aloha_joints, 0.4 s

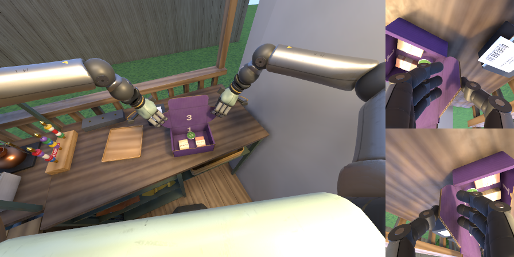R joints 100 49 -104 96 -61 16 -24, 592 -193 173, 11 39 -91, -96 26 0, 21, tips 0 -21 145, 23 19 147, 0 18 146, -23 18 146. L joints 104 41 -108 107 -55 5 7, 568 100 176, 19 -36 -91, 87 48 0, 22, tips 0 20 145, 23 -19 147, 0 -19 146, -23 -19 147. Torso joints 761. Base. Head -7 53. Camera 130 -10 657, 59 -7 -80, -12 -99 0
[1.813, 0.717, -1.882, 1.870, -0.953, 0.087, 0.118, 0.17, 0.000, 0.020, 0.145, 0.023, -0.019, 0.147, 0.000, -0.019, 0.146, -0.023, -0.019, 0.147, 1.744, 0.855, -1.810, 1.672, -1.066, 0.282, -0.420, 0.17, 0.000, -0.021, 0.145, 0.023, 0.019, 0.147, 0.000, 0.018, 0.146, -0.023, 0.018, 0.146, 0.761, 0.000, 0.000, 0.000, -0.125, 0.925]

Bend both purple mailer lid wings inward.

[1.801, 0.700, -1.850, 1.953, -1.007, -0.071, 0.450, 0.18, 0.000, 0.021, 0.145, 0.023, -0.019, 0.146, 0.000, -0.019, 0.146, -0.023, -0.019, 0.146, 1.716, 0.906, -1.757, 1.813, -1.059, 0.105, -0.080, 0.17, 0.000, -0.021, 0.145, 0.023, 0.019, 0.147, 0.000, 0.019, 0.146, -0.023, 0.019, 0.146, 0.761, 0.000, 0.000, 0.000, -0.127, 0.927]
